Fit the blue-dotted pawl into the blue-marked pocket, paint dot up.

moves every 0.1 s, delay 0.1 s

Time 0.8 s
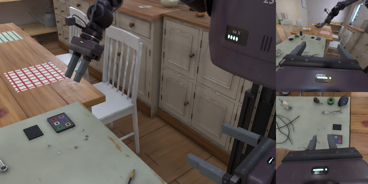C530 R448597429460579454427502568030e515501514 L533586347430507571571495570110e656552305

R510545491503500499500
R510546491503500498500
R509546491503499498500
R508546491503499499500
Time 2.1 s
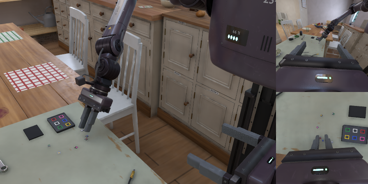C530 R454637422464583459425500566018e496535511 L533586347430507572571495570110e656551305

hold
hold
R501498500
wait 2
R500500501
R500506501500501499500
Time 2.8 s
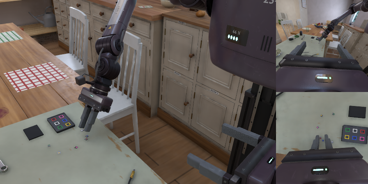C530 R454637422464583459425500566018e497534511 L533586347430507571571495570110e656551305

R501513501
R501515501
R500514501
R501510500
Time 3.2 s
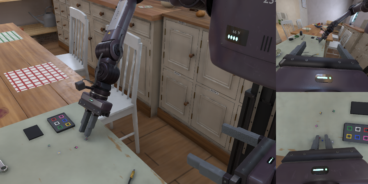C530 R454643422464584459425501567018e496538510 L533586347430507571571495570110e656551305

R501506500
hold
hold
hold
R501501501
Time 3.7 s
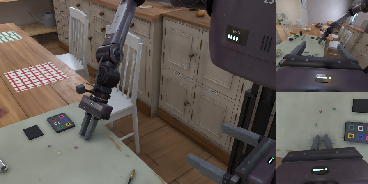C530 R454645422464584459425500567018e496541510 L533586347430507572571495570110e656551305

hold
R501502501
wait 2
R501500501
R501499501501500500497
hold
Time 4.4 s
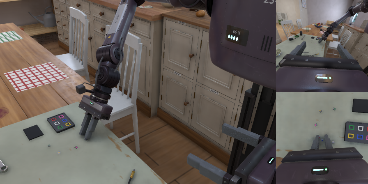C530 R454645422464584459425500567018e496541510 L533586347430507571571495570110e656552305

hold
R501498500500501500497
R500498500500501500497
R500499500
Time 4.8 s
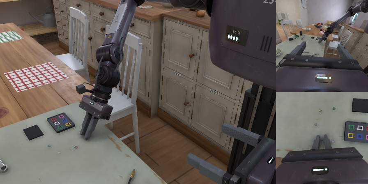C530 R454645422463584460426500567012e496540510 L533586347430507572571495570110e656551305

R501499500499500500497
R501499500
R501499501500499500497
hold
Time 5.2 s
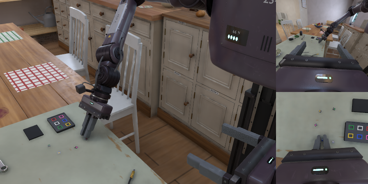C530 R454645422464584459426500567008e496540510 L533586347430507572571495570110e656551305

hold
hold
R500496501500502500500
R499492502500504500500
R497490503500509501500
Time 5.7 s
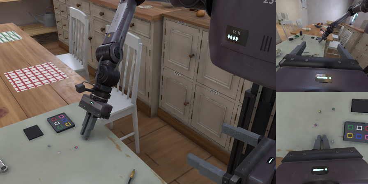C530 R453644422463584460427500568007e496540510 L533586347430507571571495570110e656551305

R496491505500514501500
R495492506500517500500
R493492507500518500500
R493493508500518500500
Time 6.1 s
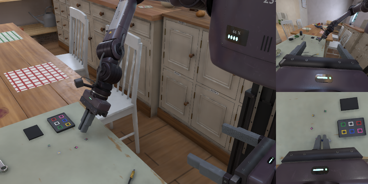C530 R451640425455584469443500582007e496539510 L533586347430507572571495570110e656551305

R492494509500518500500
R492495509500518500500
R492496509500518500500
R492496509500518500500
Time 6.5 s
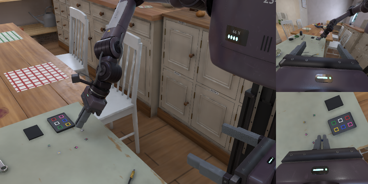C530 R447638428449584482468501595007e495541509 L533586347430507571571495570110e656551305

R492497509500518500500
R492497510501518500500
R492498510501519500500
R492498509500519500500
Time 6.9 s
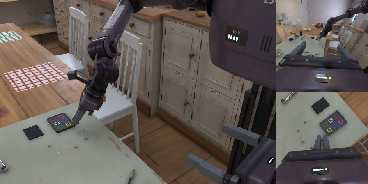C530 R443637432446584497495500600007e494547507 L533586347430507571571495570110e656551305

R493499510500518500500
R492498510500518500500
R492499510500518500500
R492500509501519500500
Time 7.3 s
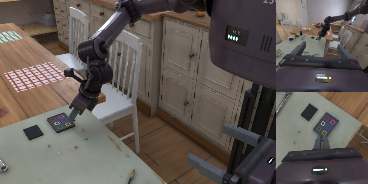C530 R440636436447584512523501597007e492555502 L533586347430507571571495570110e656551305

R493500509501518500500
R494500508500515500500e492510482
R496501505500513500500e486497484
R497501505500512500500e480483483
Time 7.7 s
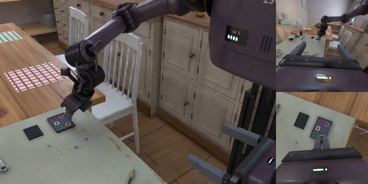C530 R436637440452584524546501589007e489562494 L533586347430507571571495570110e656551305

R496501507500512500500e478474482
R494501509500514500500e479473480
R494501508500515500500e481476478
R495501508500515500500e485482478
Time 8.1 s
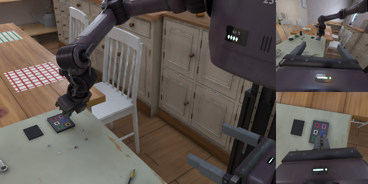C530 R434638443458584533563501578007e481553487 L533586347430507571571495570110e656551305

R495501508501515500500e488487480
R496502507501513500500e491492483
R496503506500510500500e494495487
R496506506500506500500e496497491
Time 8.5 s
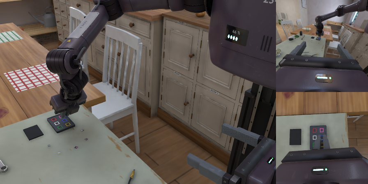C530 R431639446466584542578500563007e476546479 L533586347430507571571495570110e656551305

R496507505e497497493
R498506503e498498495
R499504502
hold
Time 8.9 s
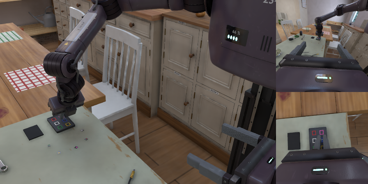C530 R430642447467584543580500560007e474545476 L533586347430507572571495570110e656551305

hold
hold
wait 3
R501501501
R501503501
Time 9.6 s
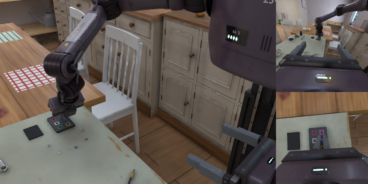C530 R430642447467584543580500560007e474545476 L533586347430507571571495570110e656551305

R500503500
R500503500
hold
hold
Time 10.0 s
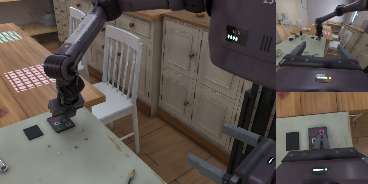C530 R429643447467584543580500560007e474546476 L533586347430507572571495570110e656551305

R501500501500500500505
hold
hold
hold
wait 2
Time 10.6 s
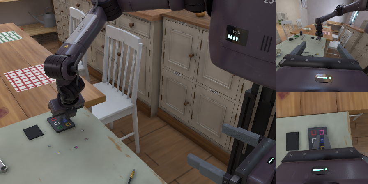C530 R429643448467584543580500560012e474546476 L533586347430507572571495570110e656551305

hold
R501496500
R501491500499500500518
R502484498e499492500
R504479497e497486497
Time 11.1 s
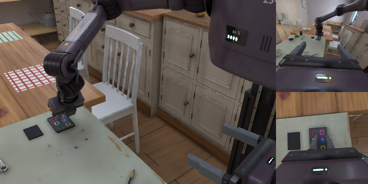C530 R430641447467584543580501560030e474545477 L533586347430507572571495570110e656551305

R506475493e495480492
R508474490e494474489
R508478490e495476487
R507485494e496481489
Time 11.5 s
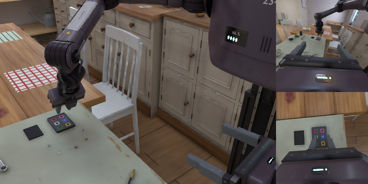C530 R432631444467584542580501560030e473536475 L533586347430507572571495570110e656551305

R504493498
hold
hold
hold
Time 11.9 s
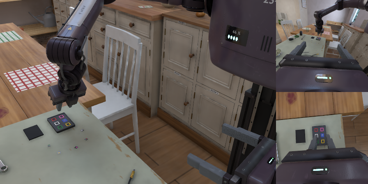C530 R433628443467584543580501560030e472531473 L533586347430507572571495570110e656551305

hold
hold
hold
hold
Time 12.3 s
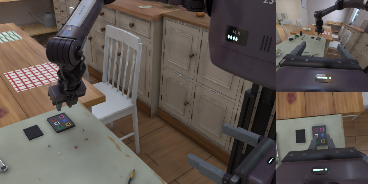C530 R433628443467584543580501560030e472531473 L533586347430507572571495570110e656551305

hold
hold
hold
hold
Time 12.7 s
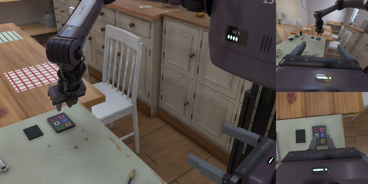C530 R433628443467584543580501560030e472531473 L533586347430507572571495570110e656551305

done
